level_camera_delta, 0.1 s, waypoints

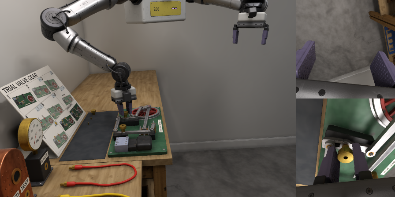R -122 375 993, 0 100 0, 89 0 46, 25. L 389 107 983, -11 99 -11, -84 -3 54, 94. Base. Camera 450, -2 31 95, 100 6 0

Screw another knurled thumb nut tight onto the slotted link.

R501501499500615499475 L500500500 B500500500
